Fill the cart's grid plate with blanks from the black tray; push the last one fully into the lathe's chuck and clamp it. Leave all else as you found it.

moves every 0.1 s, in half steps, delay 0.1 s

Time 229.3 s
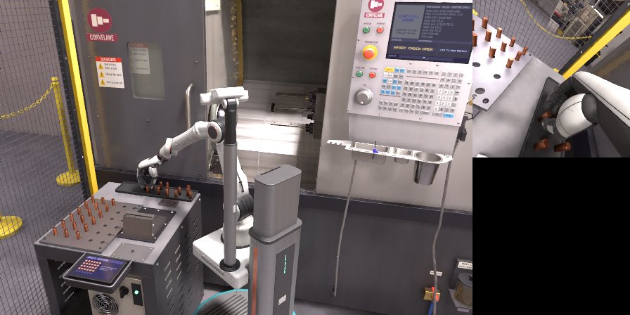C524 R379743703491599504405490531017t521547677i534586678m509586678r486557594l469556585e485636632

R503500500t500505500i500494500m500494500
Rt500500499i500494500m500499500
Rt500499500i500494500m500500499
Rt500505499i499498499m500496498
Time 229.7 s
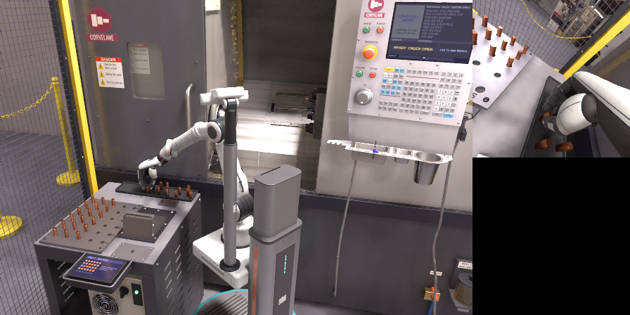C524 R379744703491599504405490531008t521551677i534579679m509581679r486557594l469556585e485636632

Rt501512497i499498498m499494498r500501497l501500497
R502496499t502514496i499498498m499493498r500500496l501501496
R502482499t501512496i499496498r500500496
R502462499r500500496l501501496
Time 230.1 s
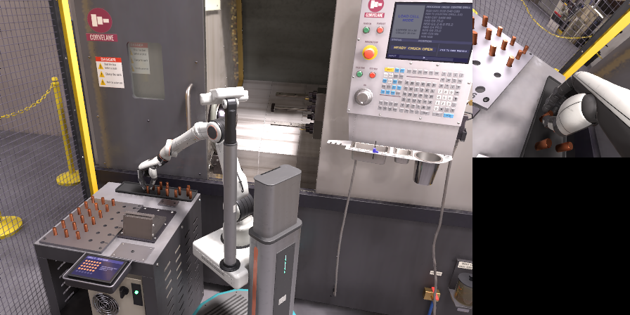C524 R379744703491599504405490531005t522553677i534578678m509580678r486557591l470556582e485636632

R501440494t500511497i498495498m500493497r500500496
R498428487r500501496l501501497
R489436466499498498500r500501496l500501497
R481456442t500513496m500493497r500501496l500501497
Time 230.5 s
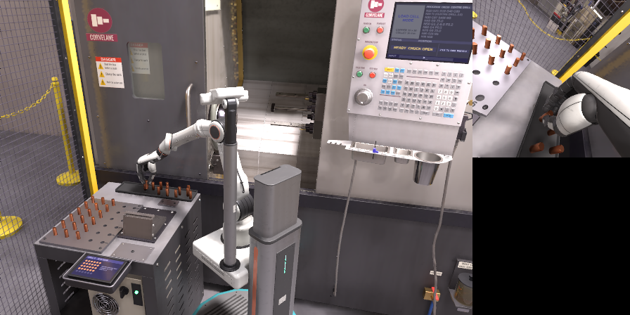C524 R378733701490599504405489531005t522553677i533578678m509580678r486557586l470557578e488634628

R471478422499498496500t500515495i499494498m500492496r500501496l500501497
R466492405499498496500i499493498r500501497l500501497
R463498398499498496500m499491496r499501497
R464498399499496496500r499502498l500501498
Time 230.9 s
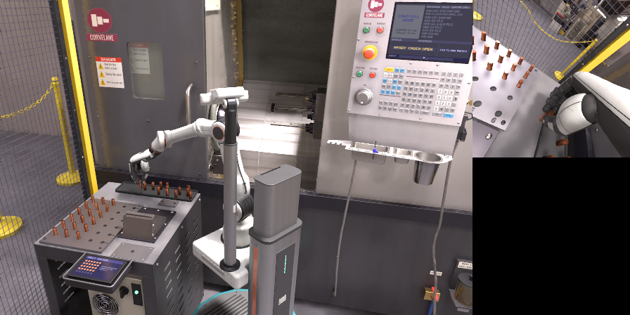C524 R372727685493600503405492530004t522553676i534578678m509580678r486558582l469559574e491633622

R463496398498496497500
R461498399496498495500
R462498396496498495500
R463498398498498497500
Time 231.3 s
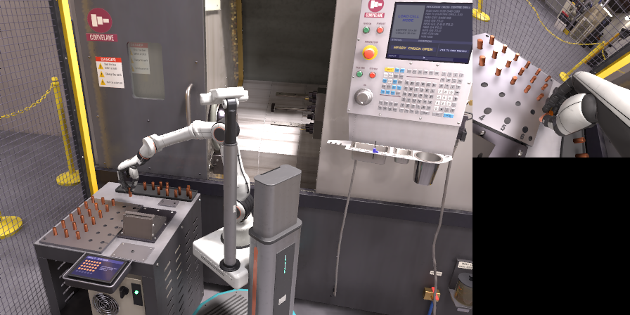C524 R364727663496600503404496528004t522553676i534577678m508580678r486560580l469560572e490633619

R464498399498498497500
R463498400498496497500
R461498399498496497500
R463500398498498497500
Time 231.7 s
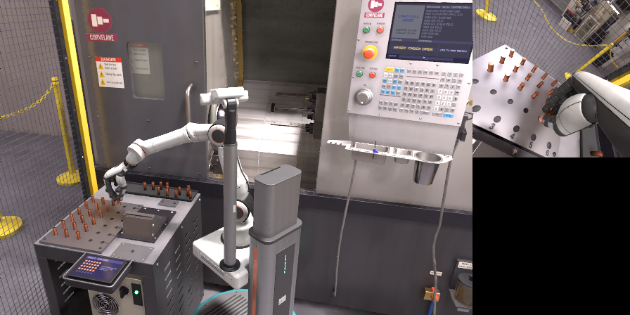C524 R356727640500600502404499526004t522553676i534577678m508580678r486560580l469560572e486633616

R464498399498498497500
R464498402498498497500
R463498400496498498500
R463500398495496496500
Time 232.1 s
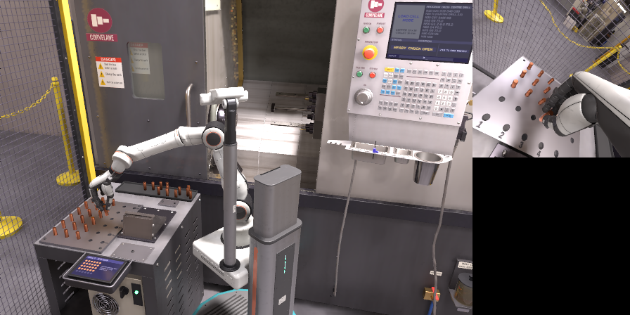C524 R347728618503600501403503525004t522553676i534577678m508580678r486560580l469560572e479635612

R465502404498496497500
R468506414498498497500
R476524435
R485542456497498500500
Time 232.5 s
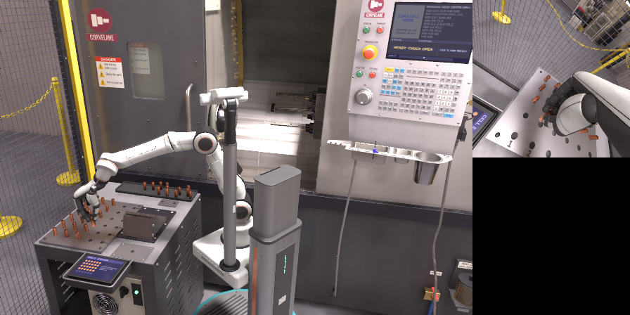C524 R339729597507600500403507523004t522553676i534577678m508580678r486560580l469560572e469639607

R494548479
R501538494t499515495r500501499
R503518500
hold
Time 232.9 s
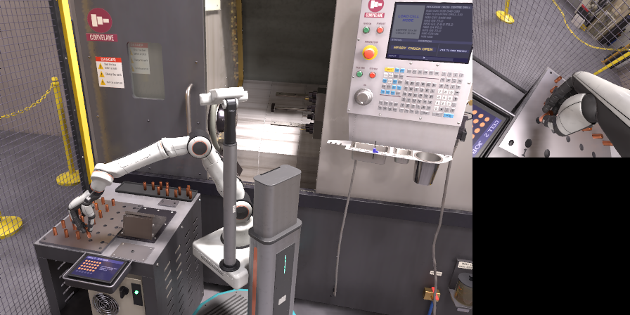C524 R337738591508600499403508522004t522553676i534577678m508580678r486560579l469560572e464642605

hold
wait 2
R504498502
hold
hold
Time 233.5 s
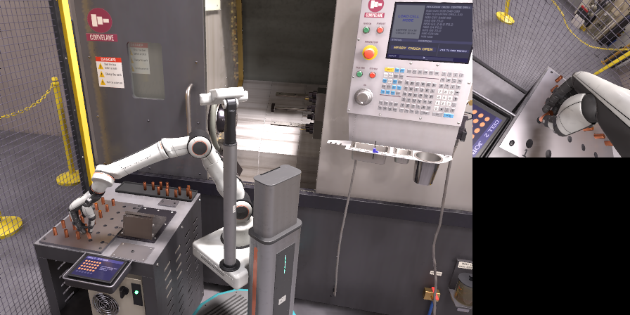C524 R337739591507600498403507522004t521553676i534577678m508580678r486561579l469560572e464642605

R501498502
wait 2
R503506498
R505514496503500500500
R503512498
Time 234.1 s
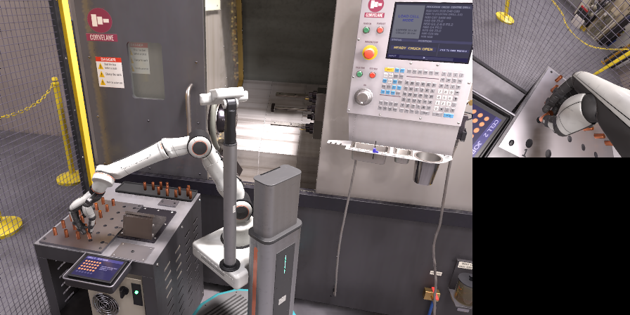C524 R337740591507600498403507522004t521553676i534577678m508580678r486561579l469560572e464642605

R500506500
R500504503
R500506503500500503500
R504504502502500509500
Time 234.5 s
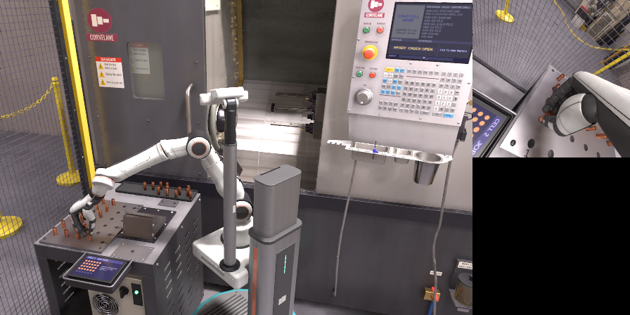C524 R337742591507600500403507522004t521553676i534577678m508580678r486561579l469560572e463643605

R512504499504500515500
R516508498506500521500
R518510497505500524500
R512506496504500515500
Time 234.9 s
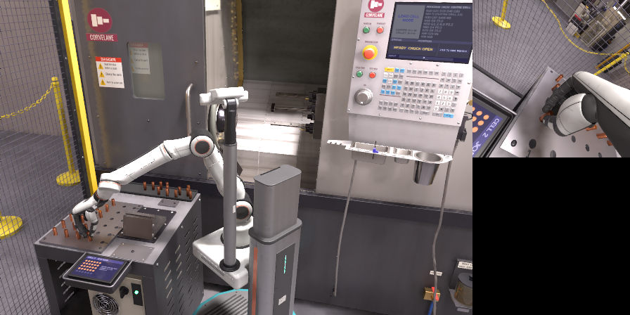C524 R338744591497600502403497522004t521553676i534577678m508580679r486561579l469560572e467640605

R506500498502500506500
hold
hold
R501500502t499511497i499496499m500493497
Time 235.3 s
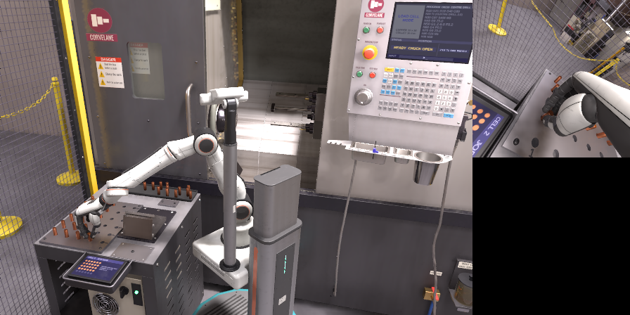C524 R339745590490599504403489522004t521553676i534577678m508580679r486561579l469560572e470639604

R501502502t500504499i500499499m500498499
Rt500499500i500501500m500501500
R503500500t500499500
R503486500t500498500i500502500m500502500
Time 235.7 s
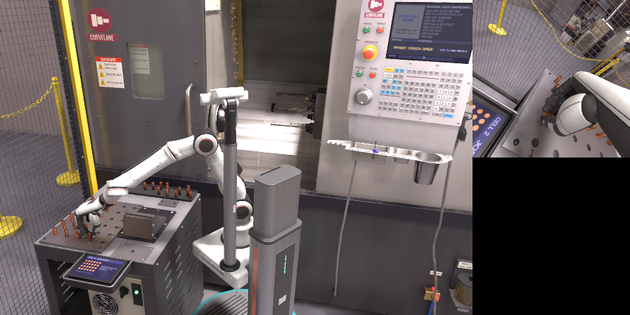C524 R339745590490599504403489522007t521552677i534578678m508581679r486561579l469560572e470639604

R502466503t500498500i500503500m500503500
R503444508t500495500i500507500m500506500r500499502l500499502
R506438518499502498500m500504499l501496504
R513452540499506498500t500498500r500499507l500498506
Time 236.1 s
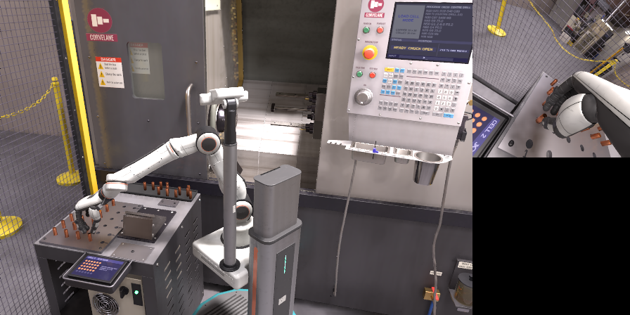C524 R340737591490599504403489522016t521548677i534583678m508586679r486560580l468559573e473638605

R518472564500510500500r500499505l501498508
R525488586500514500500r500498509l501499506
R530496600500516500500l501499505
R531498604500518500500m500499500r500499506
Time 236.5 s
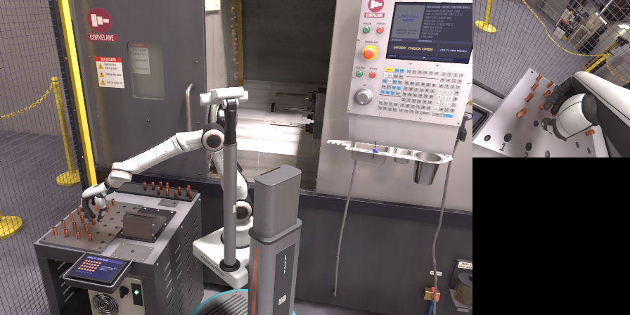C524 R344732607490599504405490531018t521547677i534586678m508587678r486558589l469556581e478636608

R532500606500518500500l501500502
R532498606502518499500r500500502
R531498604502518499500l501500501
R532498606502518499500
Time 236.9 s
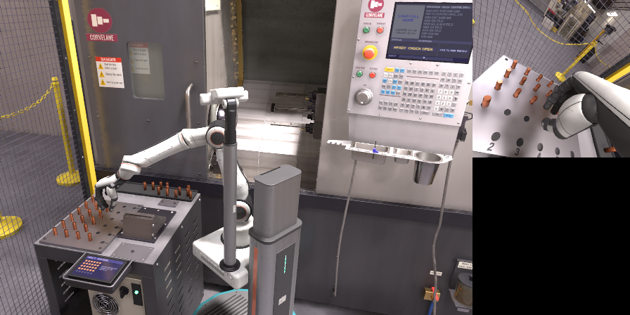C524 R350732630491599504410490543018t521547677i534586678m508586678r486557593l470556584e484634612

R531500604502516499500
R530498603502516499500
R531498607502518499500
R531498604503518500500
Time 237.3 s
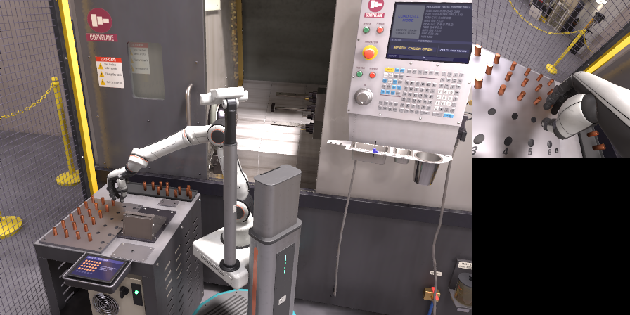C524 R356732652492600505416491554018t521547677i534586678m508586678r486557593l470556584e486633616

R531498604503518500500
R530498603502518499500
R532498606502518499500
R531498604503518500500
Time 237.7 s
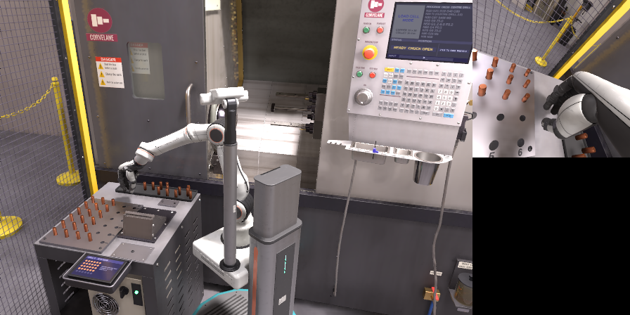C524 R363732676493600506424491565018t521547677i534586678m508586678r486557593l470556584e486634619

R530498603503516500500
R531498604502516499500
R530498603502518499500
R527498592503516500500
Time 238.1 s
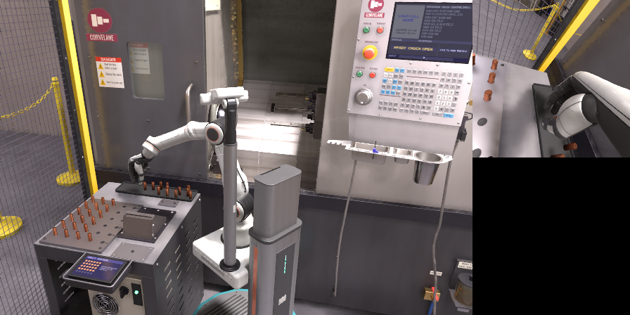C524 R369732699494600506433491574018t521547677i534586678m508586678r486557593l470556584e483635624

R524498575503512500500
R517500552503508500500
R510504533503506500500
R505504514
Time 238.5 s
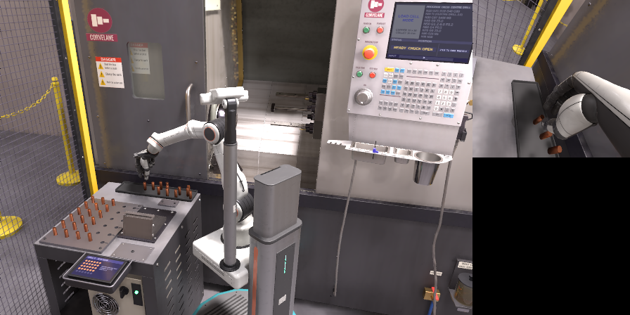C524 R373733713494600507439491579018t521547677i534586678m508586678r486557594l470556584e481637630

hold
hold
hold
hold
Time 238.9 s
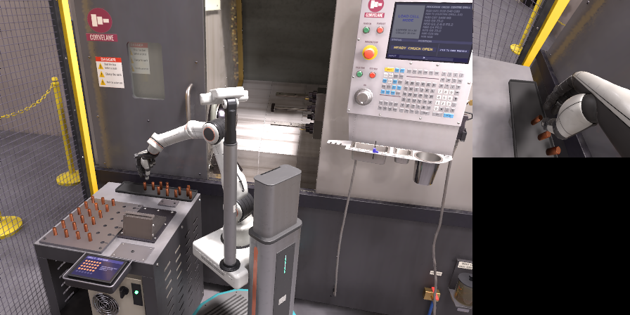C524 R373733714494600508440491579018t521547677i534586678m508586678r486557594l470556584e480637630

hold
hold
R502498499
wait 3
R499508496
R500520493
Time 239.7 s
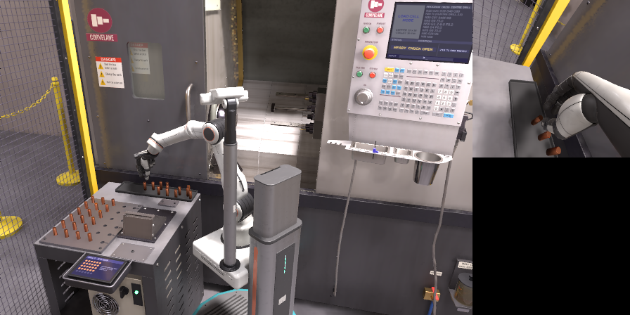C524 R373733714494600508440490579018t521547677i534586678m508586678r486557594l470556584e480637630

R500532493
R499536496
R499532496
R500524497t500503500i499497500m500498500
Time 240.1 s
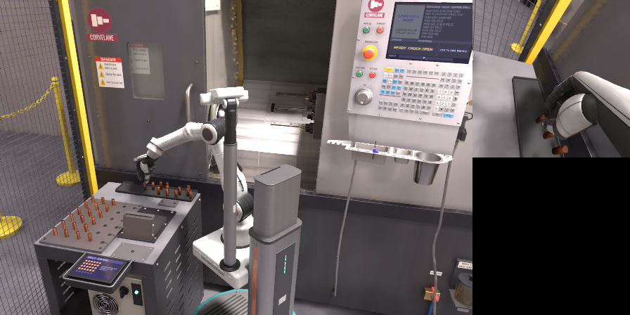C524 R372740713495600508440491579018t521547677i534586678m508586678r486557594l470556584e478638631

R502514499501502502500t500506500i499495500m500496500
R503506500i500495500m500495500
Rt500505500i500495500m500495500
Rt500501500i500495500m501500500
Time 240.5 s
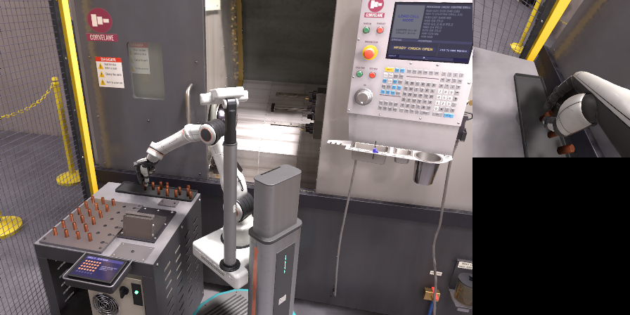C524 R372744713494599508440490580009t521551677i534581678m508583678r486557594l470556584e477638632

Rt500502500i500499500m500499500
Rt501507498i499498499m500497499r500500499l500500499
Rt501512496i499496498m500494497r500500496l500500496
Rm500494497l501500496
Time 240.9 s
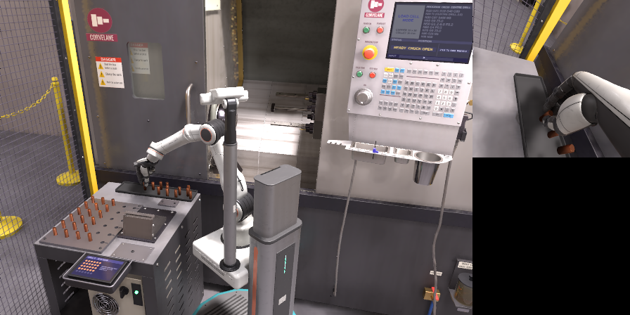C524 R372744713494599508440490580007t521552677i534580678m509582678r486557593l470556584e477638632

R502484499t501511496i499494498m500493497r500500496l501501496
R502466499t501511497r500500496l501501496
R502442496t501512497r500500496
R499430488499498498500r500501496l500501497
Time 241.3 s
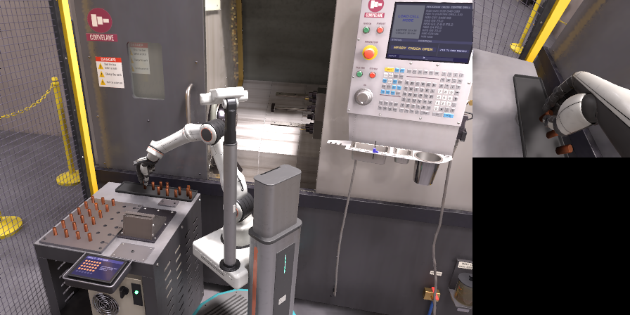C524 R372741713494599508440490580005t521553676i534579678m509581678r486557588l470557579e478638631

R493436470499494498500t501513496i498494498m499493497r500501496l500501497
R486452448499492498500t501515495i498493498m499492497r499501496l500501497
R480474427498490497500r499501496l500501497
R474490409496488495500i499492497
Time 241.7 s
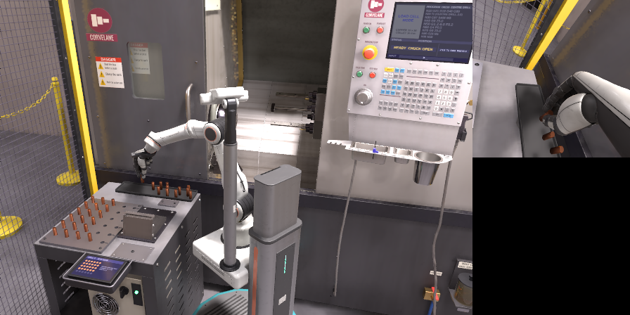C524 R370728707495600508438491578005t521554677i534579678m509581678r486558583l470558575e482636627

R472500403496486495500r500502498l500501498
R472500403496486495500
R473498400495486496500
R473498398495486496500i498494498m500492496r499502499
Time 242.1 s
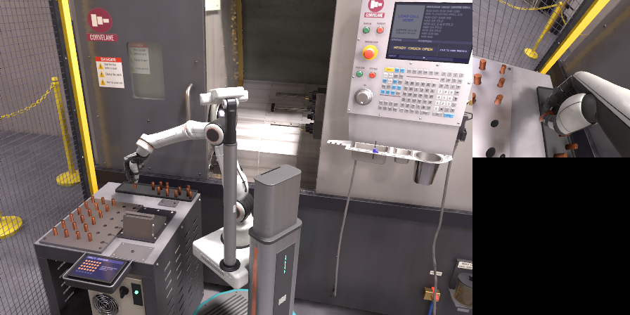C524 R364727686497600506430494571004t521554677i534578678m509581678r486560580l469559572e483635622

R471500399495484496500
R472500403495486496500
R472500403495486496500
R471500399495486496500
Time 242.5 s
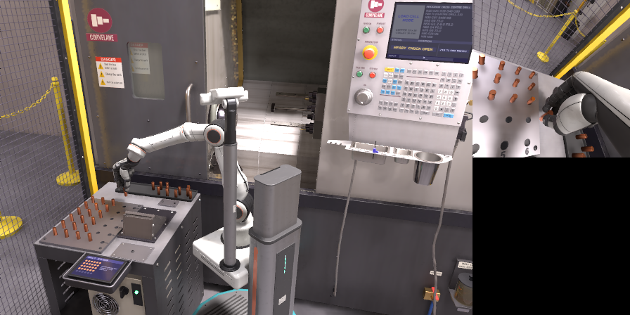C524 R358728664500600503423498564004t521554677i534578678m509581678r485561579l469559572e482635618

R472498403495486496500
R472498403495486496500
R474498402495486496500
R473500400494486499500
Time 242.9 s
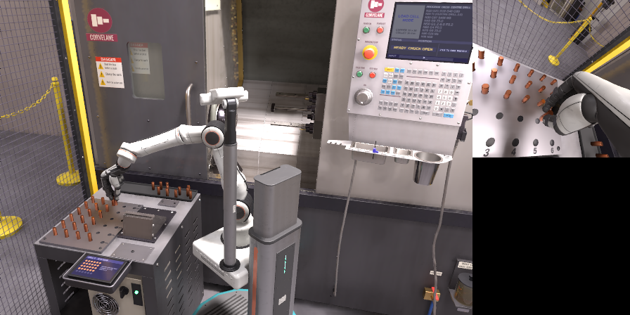C524 R352728642503600501417502555004t521554677i534578678m509581678r485561579l469559572e479635615

R472500403494486499500
R471498402495484496500
R473502408495486496500
R476510418496488498500
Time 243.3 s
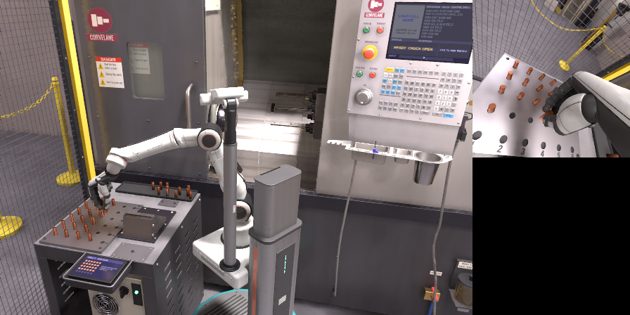C524 R345728620506600499411505546004t521554677i534578678m509581678r485561579l469559572e474637611

R483528438496492498500
R490544460497494500500
R496544485
R502536496
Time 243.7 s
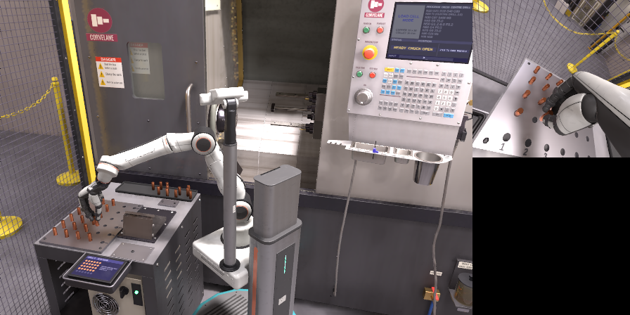C524 R341734606508600498408508539004t521554677i534578678m509581678r485561579l469559572e468640608

R503518500
R501504502498500501500
hold
hold
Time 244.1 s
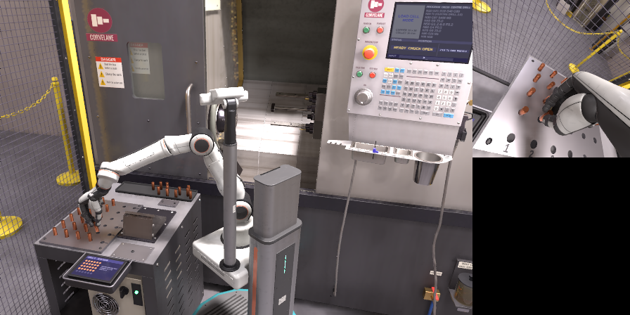C524 R341739605508600498408508539004t521554677i534578678m509581678r485561579l469559572e466641608

R503498500
hold
hold
R504498502
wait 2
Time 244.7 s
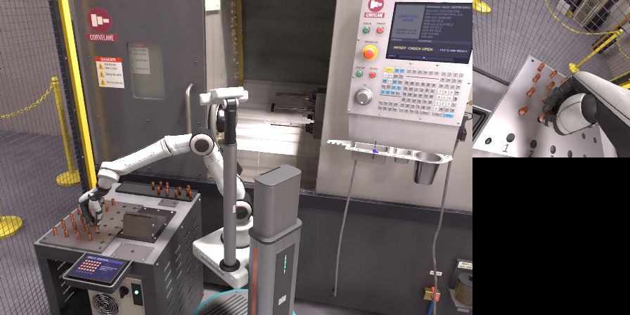C524 R341740606508600497408508539004t521554677i534578678m509581678r485561579l469559572e467640608

hold
R503504498
R504508495
R503510498
R501506502
